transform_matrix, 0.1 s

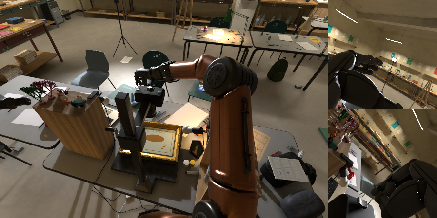R 674 -242 1423, 38 19 -91, 81 41 42, 0, tips 18 37 67, 15 40 105, 5 37 62, -8 34 56. L 371 87 1736, 46 -88 -10, -84 -39 -38, 81, tips 13 10 103, 18 -89 104, 3 -89 105, -11 -90 102. Camera 51 -40 1892, 61 -35 -71, -49 -87 0
right matrix: -0.448 0.811 0.377 0.674 0.894 0.406 0.191 -0.242 0.002 0.422 -0.906 1.423; gripper: 0.000; thumb: 0.018 0.037 0.067; index: 0.015 0.040 0.105; middle: 0.005 0.037 0.062; ring: -0.008 0.034 0.056
left matrix: -0.293 -0.839 0.459 0.371 -0.254 -0.395 -0.883 0.087 0.922 -0.375 -0.097 1.736; gripper: 0.081; thumb: 0.013 0.010 0.103; index: 0.018 -0.089 0.104; middle: 0.003 -0.089 0.105; ring: -0.011 -0.090 0.102

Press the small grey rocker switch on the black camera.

right matrix: -0.449 0.810 0.377 0.675 0.894 0.406 0.191 -0.241 0.002 0.423 -0.906 1.418; middle: 0.005 0.037 0.063; ring: -0.008 0.033 0.056
left matrix: -0.293 -0.839 0.459 0.371 -0.254 -0.395 -0.883 0.087 0.922 -0.376 -0.097 1.736
